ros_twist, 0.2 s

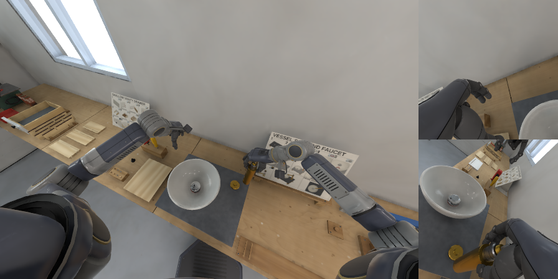R 462 -151 1091, 0 0 -100, 42 91 0, 31, tips 15 23 124, 23 69 126, 6 69 125, -10 43 56, -22 42 51. L 520 211 1174, 0 0 -100, -100 0 0, 69, tips 15 -5 125, 24 -88 126, 6 -88 125, -10 -40 66, -21 -39 60. Base. Camera 112 9 1679, 65 8 -76, 13 -99 0

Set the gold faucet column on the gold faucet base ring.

right_twist: {linear: {x: 0.032, y: 0.092, z: -0.030}, angular: {x: 0.00, y: -0.02, z: 0.67}}
right_gripper: {position: 0.016}
right_thumb: {thumb_x: 0.000, thumb_y: 0.000, thumb_z: 0.000}
right_index: {index_x: 0.000, index_y: 0.000, index_z: 0.000}
right_middle: {middle_x: 0.000, middle_y: 0.000, middle_z: 0.000}
right_ring: {ring_x: 0.000, ring_y: 0.000, ring_z: 0.000}
right_little: {little_x: 0.000, little_y: 0.000, little_z: 0.000}
left_twist: {linear: {x: 0.000, y: 0.000, z: 0.000}, angular: {x: 0.00, y: 0.00, z: 0.00}}
left_gripper: {position: 0.069}
left_thumb: {thumb_x: 0.000, thumb_y: 0.000, thumb_z: 0.000}
left_index: {index_x: 0.000, index_y: 0.000, index_z: 0.000}
left_middle: {middle_x: 0.000, middle_y: 0.000, middle_z: 0.000}
left_ring: {ring_x: 0.000, ring_y: 0.000, ring_z: 0.000}
left_little: {little_x: 0.000, little_y: 0.000, little_z: 0.000}
cmd_vel: {linear: {x: 0.000, y: 0.000}, angular: {z: 0.00}}
